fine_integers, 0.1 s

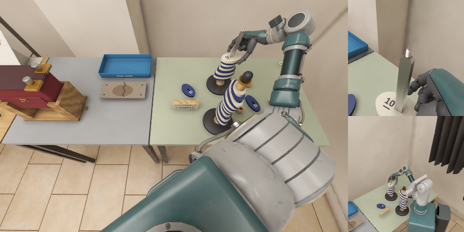R 387 -566 207, 11 47 -88, 98 -22 1, 46, tips 15 5 124, 15 88 125, 7 44 72, -10 41 63, -21 39 56. Base. Head -34 63. Camera 104 -42 652, 37 -25 -89, -57 -82 0
38735,-56608,20715,-21679,-17386,-5598,4612,1476,505,12426,1498,8823,12546,659,4411,7215,-987,4053,6333,-2131,3899,5603,0,0,0,-6013,11006

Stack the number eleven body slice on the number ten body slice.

36115,-57421,24561,-22820,-16152,-5891,4843,1472,332,12422,1502,9029,12541,659,4409,7356,-988,4066,6520,-2145,3869,5958,-13,-3,-1,-6005,11005
